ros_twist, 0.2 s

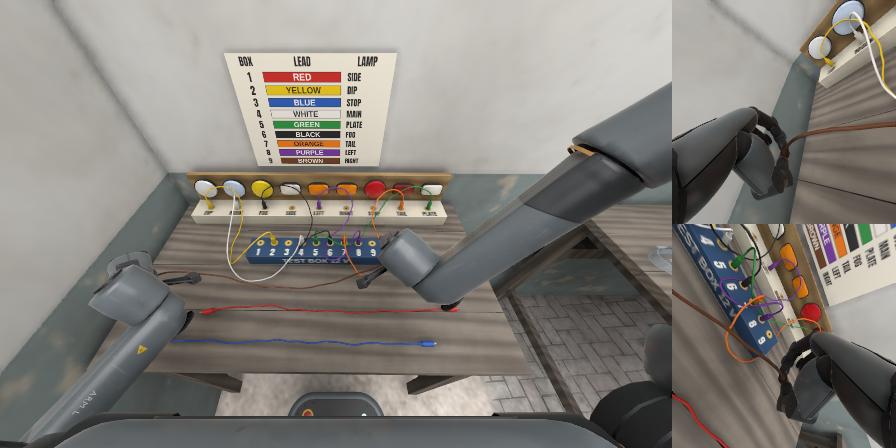R 434 -161 134, 2 -40 -92, 99 16 -5, 0, tips 14 35 107, 25 57 110, 6 45 64, -14 43 56. L 376 445 142, 3 40 -91, -78 -57 -28, 1, tips 16 -34 107, 25 -58 109, 6 -45 64, -14 -43 56. Base. Head 0 49. Camera 128 -3 631, 66 0 -75, 0 -100 0

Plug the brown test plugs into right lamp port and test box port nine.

right_twist: {linear: {x: 0.002, y: -0.003, z: 0.004}, angular: {x: 0.05, y: 0.01, z: 0.00}}
right_gripper: {position: 0.000}
right_thumb: {thumb_x: 0.002, thumb_y: 0.002, thumb_z: 0.000}
right_index: {index_x: 0.002, index_y: -0.002, index_z: -0.002}
right_middle: {middle_x: 0.000, middle_y: 0.000, middle_z: 0.000}
right_ring: {ring_x: 0.000, ring_y: 0.000, ring_z: 0.000}
left_twist: {linear: {x: 0.013, y: -0.020, z: 0.020}, angular: {x: -0.08, y: -0.05, z: 0.04}}
left_gripper: {position: 0.000}
left_thumb: {thumb_x: 0.000, thumb_y: 0.000, thumb_z: 0.000}
left_index: {index_x: 0.000, index_y: 0.000, index_z: 0.000}
left_middle: {middle_x: 0.000, middle_y: 0.000, middle_z: 0.000}
left_ring: {ring_x: 0.000, ring_y: 0.000, ring_z: 0.000}
cmd_vel: {linear: {x: 0.000, y: 0.000}, angular: {z: 0.00}}
head: {pan: 0.00, tilt: 0.00}
